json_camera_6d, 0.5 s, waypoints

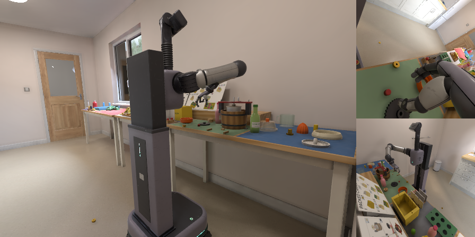R 180 -97 1269, 3 99 13, -92 -3 39, 47, tips 12 10 105, 20 69 105, 5 69 105, -8 33 56. Base. Camera 998, -3 -99 -15
{"arm": {"position": [0.180, -0.097, 1.269], "rotation": [-0.388, 0.134, -0.912, -0.921, -0.029, 0.387], "gripper": 0.047, "thumb": [0.012, 0.010, 0.105], "index": [0.020, 0.069, 0.105], "middle": [0.005, 0.069, 0.105], "ring": [-0.008, 0.033, 0.056]}, "base": [0.000, 0.000, 0.000]}

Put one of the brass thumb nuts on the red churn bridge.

{"arm": {"position": [0.046, -0.003, 1.303], "rotation": [-0.137, 0.150, -0.979, -0.990, 0.014, 0.141], "gripper": 0.047, "thumb": [0.012, 0.010, 0.105], "index": [0.020, 0.069, 0.105], "middle": [0.006, 0.069, 0.105], "ring": [-0.008, 0.034, 0.056]}, "base": [0.000, 0.000, 0.000]}
